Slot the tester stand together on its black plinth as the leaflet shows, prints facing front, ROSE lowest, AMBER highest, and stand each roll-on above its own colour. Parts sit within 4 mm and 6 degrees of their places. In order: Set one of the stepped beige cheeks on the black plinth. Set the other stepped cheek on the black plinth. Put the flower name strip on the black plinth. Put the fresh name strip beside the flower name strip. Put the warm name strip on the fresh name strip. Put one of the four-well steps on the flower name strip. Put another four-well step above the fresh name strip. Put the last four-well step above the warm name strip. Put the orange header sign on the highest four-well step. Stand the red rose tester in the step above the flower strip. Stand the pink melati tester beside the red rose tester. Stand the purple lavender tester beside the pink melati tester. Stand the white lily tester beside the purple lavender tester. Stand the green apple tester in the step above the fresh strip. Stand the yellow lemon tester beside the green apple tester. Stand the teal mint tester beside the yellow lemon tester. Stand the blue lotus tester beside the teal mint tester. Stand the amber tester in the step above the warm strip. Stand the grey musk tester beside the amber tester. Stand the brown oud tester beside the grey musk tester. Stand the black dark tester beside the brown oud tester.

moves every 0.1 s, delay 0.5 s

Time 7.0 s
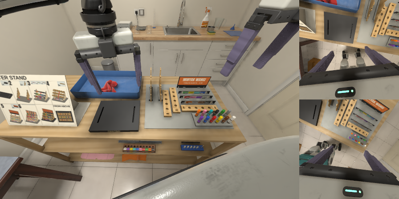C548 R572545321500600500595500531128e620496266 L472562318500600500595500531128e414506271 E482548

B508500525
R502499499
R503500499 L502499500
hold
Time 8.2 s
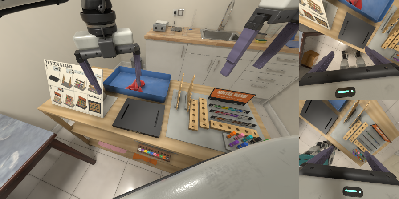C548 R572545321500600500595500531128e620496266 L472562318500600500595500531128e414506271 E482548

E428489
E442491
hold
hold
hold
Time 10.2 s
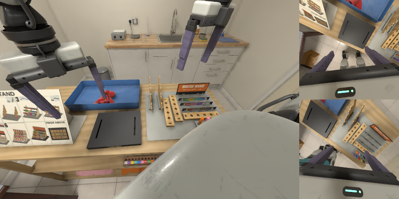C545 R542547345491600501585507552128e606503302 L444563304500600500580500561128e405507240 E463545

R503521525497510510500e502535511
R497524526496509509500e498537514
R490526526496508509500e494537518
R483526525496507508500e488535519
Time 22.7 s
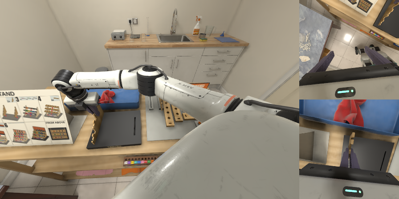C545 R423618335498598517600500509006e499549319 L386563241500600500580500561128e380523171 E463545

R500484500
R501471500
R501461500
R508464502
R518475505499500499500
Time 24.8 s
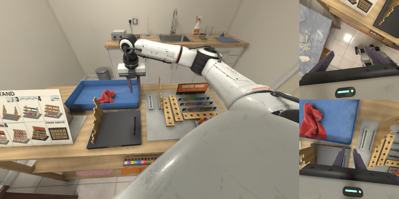C545 R482600367499600506600501508034e554542339 L386563241500600500580500561128e380523171 E463545

R539497526498500500500
R533500522498501500500
R521508514
R510515507500500499500
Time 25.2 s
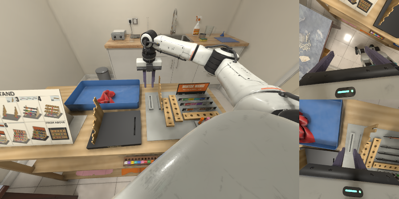C545 R502599380499600503600500507034e565541338 L386563241500600500580500561128e380523171 E463545

R504514502
hold
R500501500
hold
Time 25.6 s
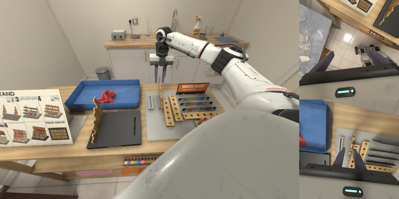C545 R516599389499600500600501507034e569541337 L386563241500600500580500561128e380523171 E463545

hold
hold
hold
R500507500
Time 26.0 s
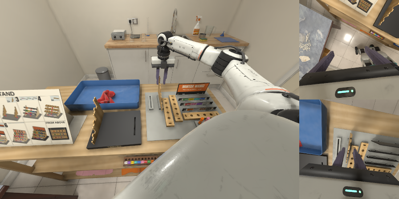C545 R517603390500600500600500507034e570542337 L386563241500600500580500561128e380523171 E463545

R499515500
R500522500
R499525501
R500525500
R500521500
R500514500
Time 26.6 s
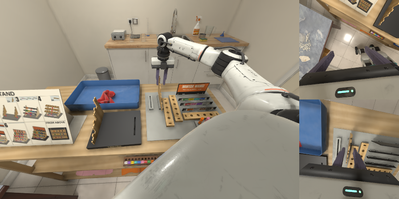C545 R517606390500600500600500507034e570543336 L386563241500600500580500561128e380523171 E463545

R500507500
R500503500
hold
hold
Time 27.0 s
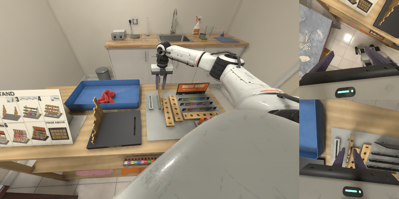C545 R517617390500600500600500507034e569547336 L386563241500600500580500561128e380523171 E463545

R500500500501500500466
hold
R500500500500500500500
hold
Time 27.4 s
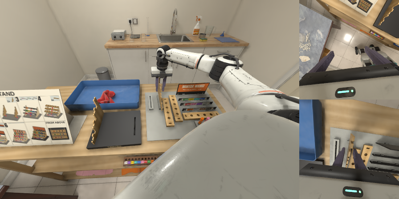C545 R517619390500600500600500507034e569548336 L386563241500600500580500561128e380523171 E463545

hold
hold
hold
hold
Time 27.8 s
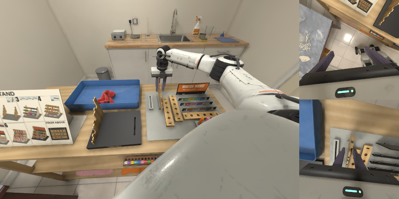C545 R517619390500600501600500507033e570548336 L386563241500600500580500561128e380523171 E463545

R500498500
R500491500
R500482499
R499475496
R496474492
R490482481
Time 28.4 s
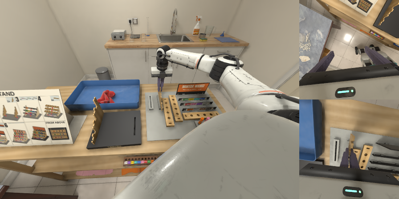C545 R517618390500600500600500507006e570548336 L386563241500600500580500561128e380523171 E463545

R483491470
R477494463
R473492460
R470490460499499500500
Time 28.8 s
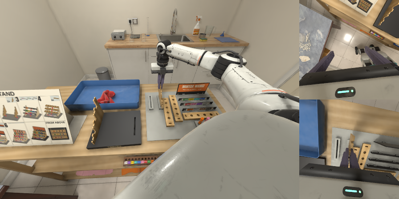C545 R516609388500600501600500507006e571545336 L386563241500600500580500561128e380523171 E463545

R468489461
R467489461
R467490462
R466493463
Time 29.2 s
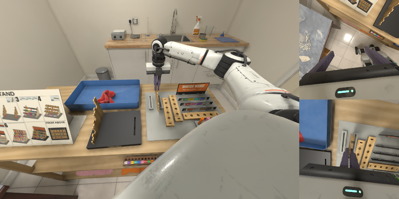C545 R507605373500600501600500507006e572544336 L386563241500600500580500561128e380523171 E463545

R465496464499499500500
R467500467
R472505472
R480516480
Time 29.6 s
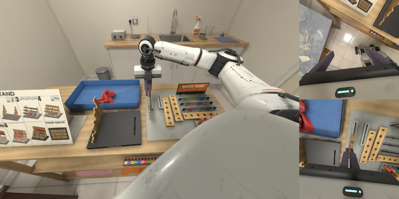C545 R493601356500600501600500508006e565544337 L386563241500600500580500561128e380523171 E463545

R488526488
R495527495
R498520499
R500511500
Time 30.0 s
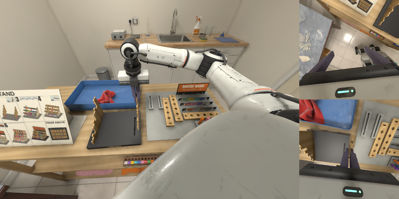C545 R479601342501600500600499508006e553545339 L386563241500600500580500561128e380523171 E463545

R500504500
hold
hold
hold
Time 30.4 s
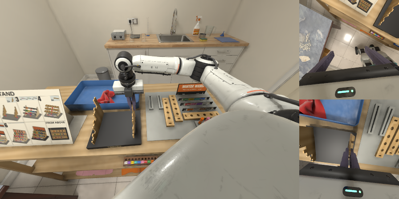C545 R475611338500600500600500508006e550550338 L386563241500600500580500561128e380523171 E463545

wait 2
R500501500
R501503500
R501505500
R500506500e502499500
R500506500
R499505500500500501500
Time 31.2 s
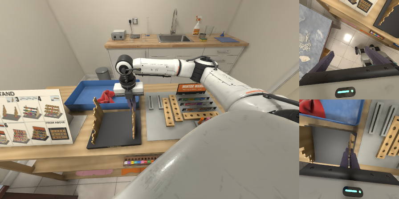C545 R475612338500600500600500508006e550550338 L386563241500600500580500561128e380523171 E463545

R500505500
R500505500
R500506500
R500506500
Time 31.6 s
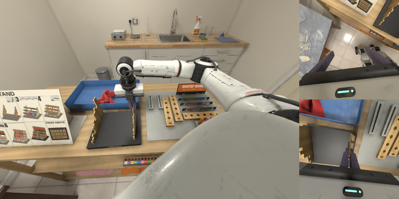C545 R476615338500600500600500508006e551551338 L386563241500600500580500561128e380523171 E463545

R500505500
R500505499
hold
hold
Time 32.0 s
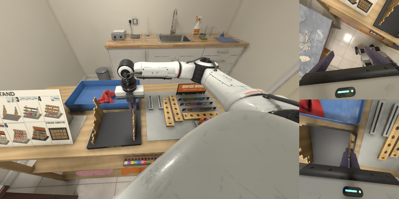C545 R476617338499600500600501508006e551552338 L386563241500600500580500561128e380523171 E463545

R500502500
hold
R500500500500500500500
hold
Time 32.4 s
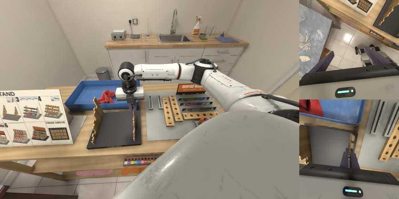C545 R475619338499600500600501508006e551553338 L386563241500600500580500561128e380523171 E463545

hold
hold
R500500500500500500514
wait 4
R500494500
R500484500
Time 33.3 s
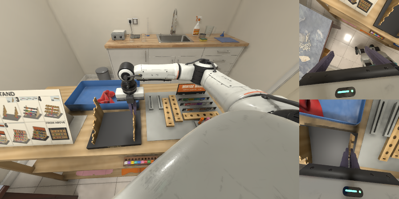C545 R475619338499600500600501509012e551552338 L386563241500600500580500561128e380523171 E463545

R501473500
R501464501
R503467501
R506477502499501499500
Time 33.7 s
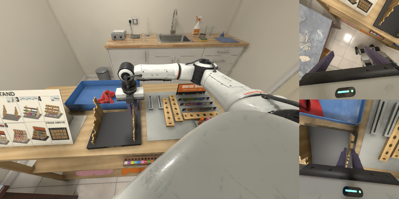C545 R475618338499600500600501509020e551552338 L386563241500600500580500561128e380523171 E463545

R510487503499504499500
R513494504500507500500
R519499506500511500500
R524502508500514500510
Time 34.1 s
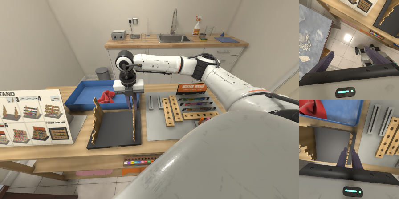C545 R476605339499600501600501509020e551547339 L386563241500600500580500561128e380523171 E463545

R531505510500515500500
R539508512500515500500
R539508513500514500500
R533507511500512500500
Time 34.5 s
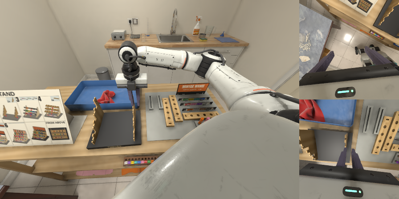C545 R482601340500600500600500498020e557545339 L386563241500600500580500561128e380523171 E463545

R534508511500513499500
R539509513500516499500
R543510514499518500500
R545510514499518500500
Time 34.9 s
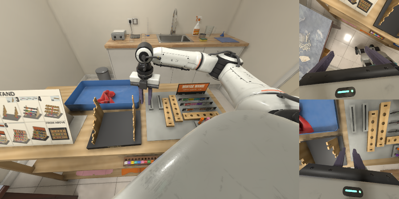C545 R497604345499600500597501476030e572546336 L386563241500600500580500561128e380523171 E463545

R546510515500518500500
R545510515500519500500
R545510514500519499500
R545511514500519499500
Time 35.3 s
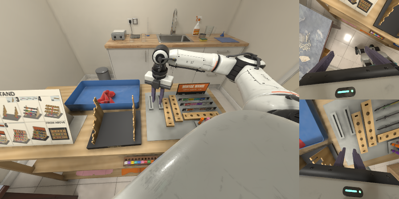C545 R514608351499600500589500454030e586545330 L386563241500600500580500561128e380523171 E463545

R545511515500519500500
R546510515500519500500
R546510514501519499500
R545510514501519499500
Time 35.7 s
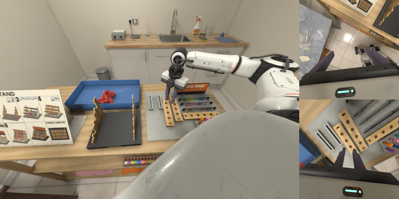C545 R534612358500600500572500431030e600542321 L386563241500600500580500561128e380523171 E463545

R545511515500519500500
R545511515500519500500
R543510514500518500500
R541509513500517500500
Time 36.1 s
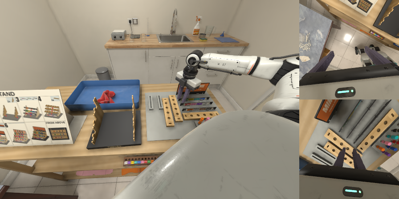C545 R554617364500600500549500413030e608539313 L386563241500600500580500561128e380523171 E463545

R532509510501513499500
R521509507501509499500
R511513504500505500500
R505517502500502500500
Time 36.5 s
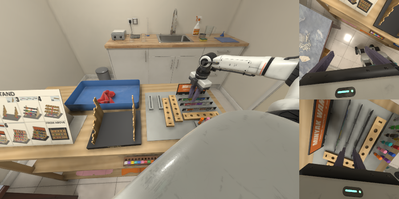C545 R574622370500600500522500402030e612536308 L386563241500600500580500561128e380523171 E463545

R502514501
R501506500
R500501500
hold
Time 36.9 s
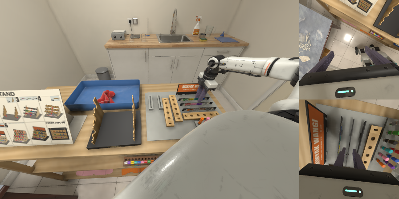C545 R584626374500600500507500400030e612536308 L386563241500600500580500561128e380523171 E463545

hold
hold
hold
R500506500
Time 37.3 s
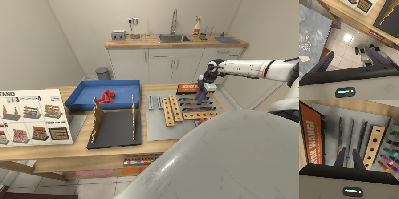C545 R585630374500600500507500400030e612537309 L386563241500600500580500561128e380523171 E463545

R500512500
R500516500
R500516499
R500512500
R500507500
hold
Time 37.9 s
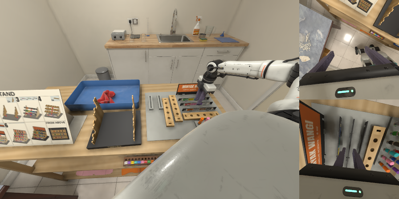C545 R585632374500600500507500400030e611537309 L386563241500600500580500561128e380523171 E463545

hold
R500500500500500500470
hold
hold
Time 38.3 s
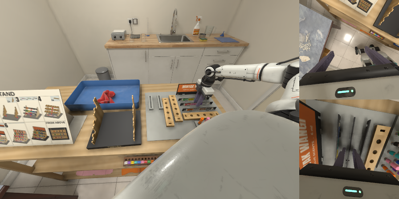C545 R585638374500600500507500400030e610539311 L386563241500600500580500561128e380523171 E463545

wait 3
R500498500
R500490500
R499481499
R494476495
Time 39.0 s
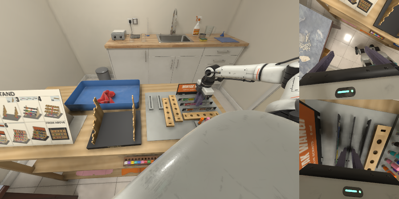C545 R585638374500600500507500400004e610539311 L386563241500600500580500561128e380523171 E463545

R486476490
R473482483
R462489476e503500497
R457490472e501502500
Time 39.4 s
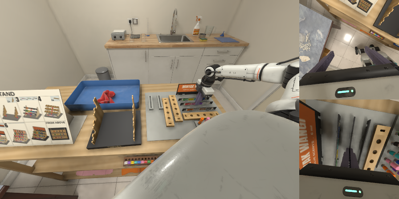C545 R584635374500600500507500400003e611537309 L386563241500600500580500561128e380523171 E463545

R457488472499499500500e499502502
R457487472e497503505
R455487472
R455487472
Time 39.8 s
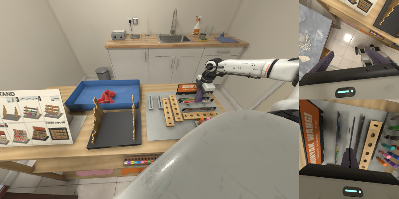C545 R576626368500600501507501400003e613535307 L386563241500600500580500561128e380523171 E463545

R456487472
R456486473
R455486474
R455487474
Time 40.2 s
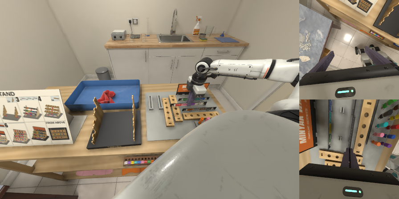C545 R557621356501600501507501400003e612537309 L386563241500600500580500561128e380523171 E463545

R455487474e471508526
R455487474
R454488474
R453493474
